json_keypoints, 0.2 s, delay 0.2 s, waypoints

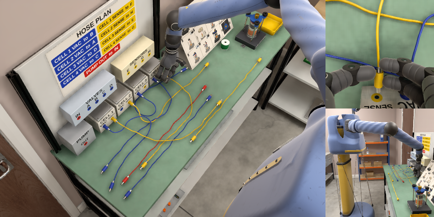R 833 -310 28, -1 15 -99, -12 98 15, 7, tips 0 -18 158, 15 8 160, -15 15 160. Base. Camera 115 464 1319, 39 -40 -83, -72 -70 0
{"arm": {"points": [834.2, -328.6, 146.4, 834.1, -323.3, 25.7, 830.9, -297.1, 29.9], "thumb": [0.0, -17.7, 158.1], "index": [15.2, 8.2, 159.8], "middle": [-15.2, 15.0, 159.6]}, "base": [0.0, 0.0, 0.000]}

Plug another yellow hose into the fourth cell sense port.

{"arm": {"points": [842.5, -328.9, 148.4, 842.1, -320.1, 28.3, 840.0, -300.5, 31.4], "thumb": [0.0, -8.7, 154.1], "index": [15.2, 1.2, 155.8], "middle": [-15.2, 8.0, 156.6]}, "base": [0.1, -0.1, 0.000]}
